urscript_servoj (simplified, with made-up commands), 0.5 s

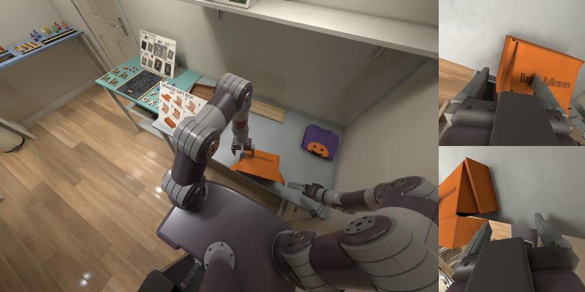R joints 29 19 70 81 71 35 -102, 371 -224 93, 23 49 -84, 15 -87 -47, 94. L joints -6 33 34 100 -125 -14 151, 413 106 111, 6 -20 -98, 31 -93 21, 94. Torso joints 799. Base. Camera 1 32 859, 44 25 -86, 49 -87 0
right: servoj([0.5084, 0.3295, 1.2184, 1.4079, 1.2348, 0.6087, -1.7803])
right: rq_move(0)
left: servoj([-0.1073, 0.5727, 0.5923, 1.7498, -2.1834, -0.2421, 2.6356])
left: rq_move(0)
set_torso([0.799])
set_base([0.000, 0.000, 0.0000])

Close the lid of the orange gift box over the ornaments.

right: servoj([0.3606, 0.2644, 1.3303, 1.4028, 1.4085, 0.5643, -1.8166])
left: servoj([-0.1236, 0.5662, 0.7979, 1.6064, -1.9535, -0.1956, 2.4944])
left: rq_move(1)
set_base([0.000, 0.000, 0.0002])
